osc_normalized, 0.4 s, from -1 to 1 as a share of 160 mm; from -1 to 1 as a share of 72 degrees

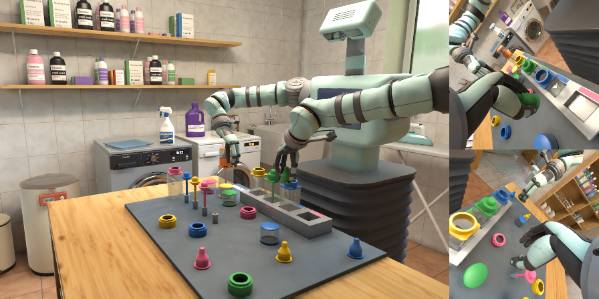R 433 -118 1039, 0 0 -100, 13 99 0, 33, tips 13 16 104, 17 62 105, 3 62 105. L 376 87 1031, 1 1 -100, 12 99 1, 23, tips 13 -21 104, 17 -57 105, 3 -57 105. Base. Camera 979 761 1284, -50 -84 -19, -86 51 0

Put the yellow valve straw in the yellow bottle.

[0.425, -0.307, -0.122, 0.002, -0.001, -0.073, 0.18, 0.000, 0.000, 0.000, 0.000, 0.000, 0.000, 0.000, 0.000, 0.000, -0.235, -0.529, 0.098, 0.001, 0.005, -0.212, 0.80, 0.000, 0.032, 0.013, 0.004, -0.020, 0.007, 0.003, -0.011, 0.007, 0.000, 0.000, 0.000]
